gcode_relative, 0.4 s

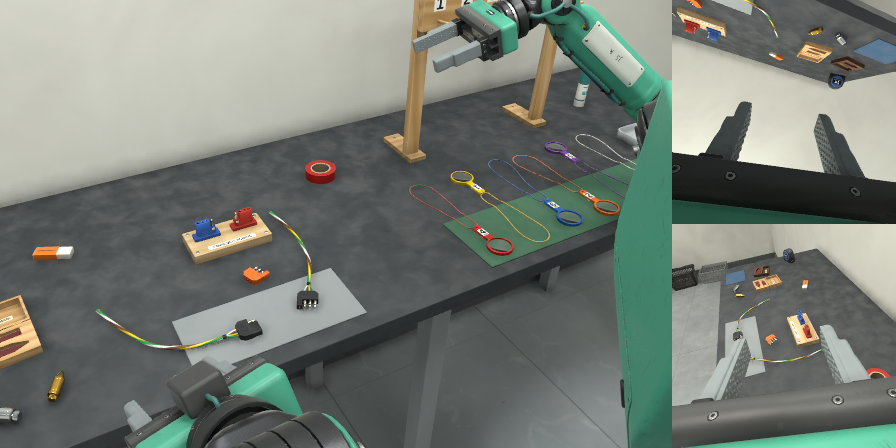R 427 -417 318, 78 54 -31, 58 -82 4, 66. L 523 244 253, 70 -53 -47, 57 82 -8, 60. Camera 297 539 682, 23 -78 -59, -96 -29 1

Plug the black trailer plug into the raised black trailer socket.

T1 G91 G1 X11.2 Y65.5 Z-19.3 A4.5 B-7.1 C18.2 S56.2
T2 G91 G1 X9.7 Y-38.8 Z-22.2 A8.6 B15.1 C10.7 S55.9
